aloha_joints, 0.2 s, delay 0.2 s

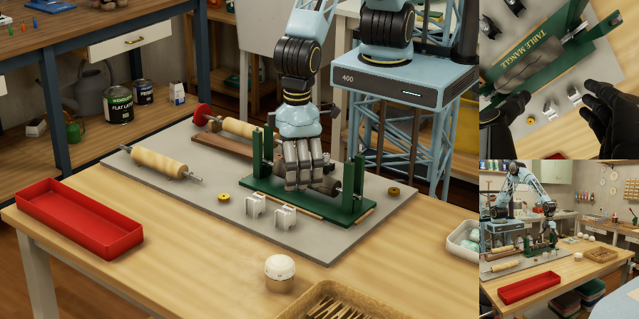R joints -11 31 -2 103 1 46 -40, 708 115 131, 0 0 -100, 66 75 0, 97, tips 0 -66 176, 30 54 178, 0 55 178, -30 53 178. Torso joints 491. Base. Camera 1923 916 936, -69 -55 -47, -61 79 -2
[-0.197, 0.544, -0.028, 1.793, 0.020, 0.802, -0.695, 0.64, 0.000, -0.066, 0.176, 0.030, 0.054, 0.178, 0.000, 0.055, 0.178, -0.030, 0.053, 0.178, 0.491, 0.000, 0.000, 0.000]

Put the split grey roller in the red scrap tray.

[-0.249, 0.503, -0.095, 1.868, 0.065, 0.770, -0.450, 0.46, 0.000, -0.051, 0.176, 0.030, 0.043, 0.178, 0.000, 0.043, 0.178, -0.030, 0.041, 0.178, 0.491, 0.000, 0.000, 0.000]
